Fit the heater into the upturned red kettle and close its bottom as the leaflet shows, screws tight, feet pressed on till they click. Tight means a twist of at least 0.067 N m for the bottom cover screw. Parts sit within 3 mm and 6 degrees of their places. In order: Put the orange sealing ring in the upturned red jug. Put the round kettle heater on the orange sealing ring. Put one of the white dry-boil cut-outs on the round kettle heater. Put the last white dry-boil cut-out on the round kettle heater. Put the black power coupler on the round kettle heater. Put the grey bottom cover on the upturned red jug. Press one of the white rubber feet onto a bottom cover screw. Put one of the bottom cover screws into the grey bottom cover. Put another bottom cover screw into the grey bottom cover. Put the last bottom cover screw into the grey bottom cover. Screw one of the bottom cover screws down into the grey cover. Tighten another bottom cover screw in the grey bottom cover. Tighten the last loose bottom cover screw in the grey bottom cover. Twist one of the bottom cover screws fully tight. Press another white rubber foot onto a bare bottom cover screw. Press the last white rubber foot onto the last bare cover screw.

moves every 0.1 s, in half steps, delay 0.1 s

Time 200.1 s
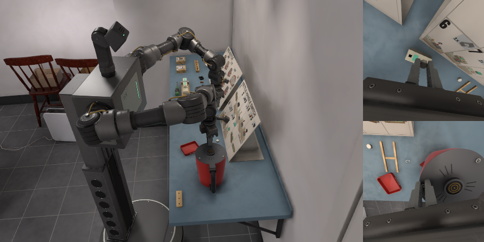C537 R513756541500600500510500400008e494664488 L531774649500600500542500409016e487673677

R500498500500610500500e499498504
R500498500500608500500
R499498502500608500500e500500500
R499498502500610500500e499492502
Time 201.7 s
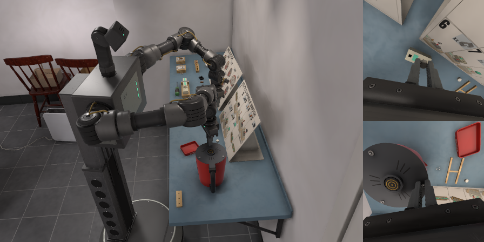C537 R513756541500600500470500595008e495666487 L531774649500600500542500409016e487672677

hold
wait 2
R498496499
hold
hold
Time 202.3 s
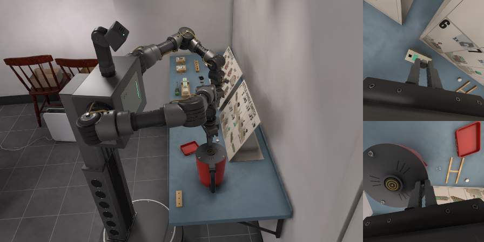C537 R513756541500600500469500595008e495666487 L531774649500600500542500409016e487672677

hold
R498498499500500500511
hold
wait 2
R500500500500478500500e499486502
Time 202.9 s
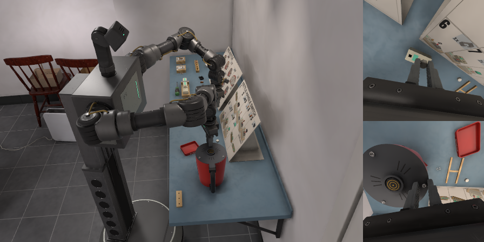C537 R513756541500600500469500595019e495666487 L531774649500600500542500409016e487672677

R500500500500436500500
R499498502500406500500
R500498500500396500500
R499500497500394500500e496470507
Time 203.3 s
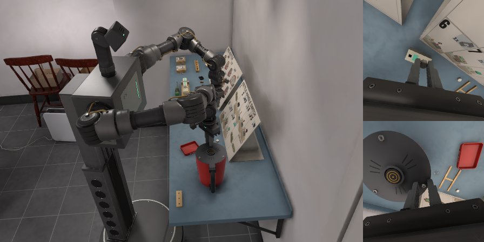C537 R513756541500600500435500576019e494663488 L531774649500600500542500409016e487673677

R498500499500394500500
R500500500500394500500
R500500500502394501500e494474513
R500498500502394501500
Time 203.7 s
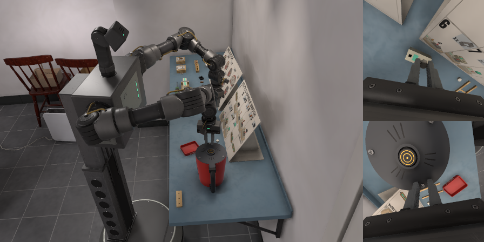C537 R513756541500600500400500507019e493657491 L531774649500600500542500409016e487672677

R500498500500394500500e496484507
R500498500501396498500e500500500
R500500500500396500500e501504498
R499500497500394500500e501504498
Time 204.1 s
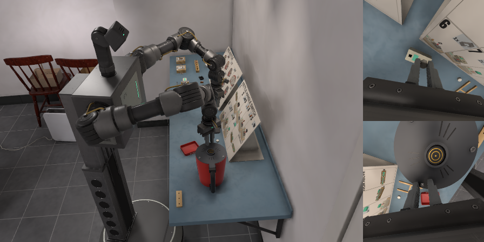C537 R513756541500600500431500428019e492654492 L531774649500600500542500409016e487672677

R498500499500394500500e500500500
R500500500500394500500e499498502
R500500500500396500500e500502500
R500500500500396500500
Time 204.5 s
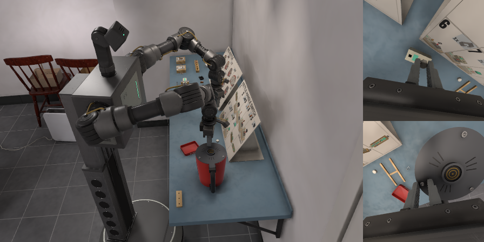C537 R513756541499600500493500400019e492654492 L531774649500600500542500409016e487673677

R500500500500394500500e501502498
R500498500500394500500e502506497
R499500497500394500500
R500500500500396500500e499498497
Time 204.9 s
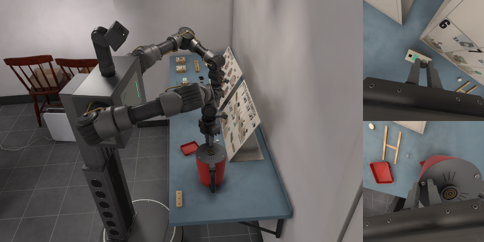C537 R513756541500600499565500424019e493654492 L531774649500600500542500409016e487672677

R500500500500394500500
R498500499500394500500e501500496
R498498499500396500500
R500500500502394501500e501500496
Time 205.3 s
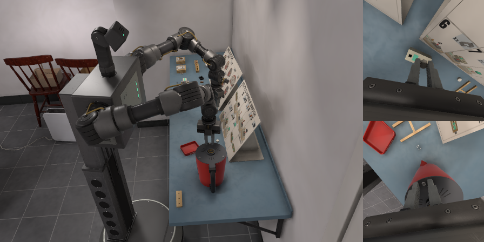C537 R513756541501600499600499492019e492653493 L531774649500600500542500409016e487672677

R500500500500394500500e501504498
R500500500500394500500e501504498
R500500500500396500500
R500500500500418500500
